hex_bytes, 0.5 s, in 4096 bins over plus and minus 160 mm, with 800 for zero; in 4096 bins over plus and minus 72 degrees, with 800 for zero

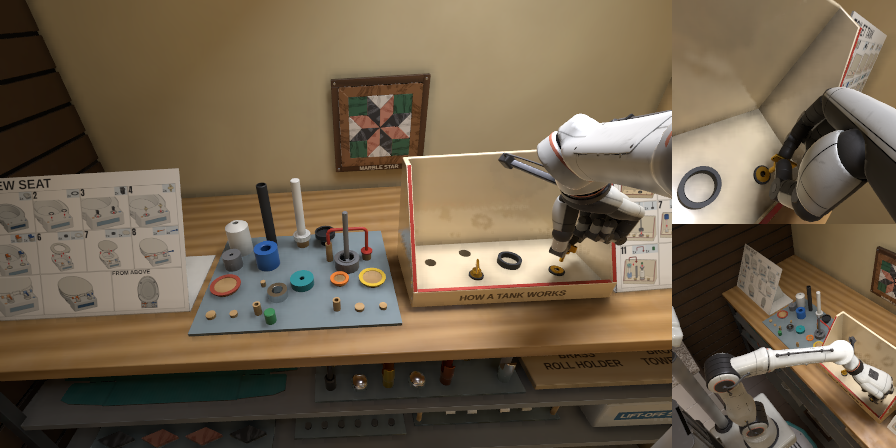R 444 440 542, 4 100 2, 86 -5 51, 0, tips 24 55 154, 27 76 157, 9 64 89, -14 61 80, -31 59 73. Base. Camera 531, -3 54 84, 100 5 0

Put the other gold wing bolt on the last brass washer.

8007F58D17F1805803FFF80C8097F8800800800800800800800800800800800800800800800
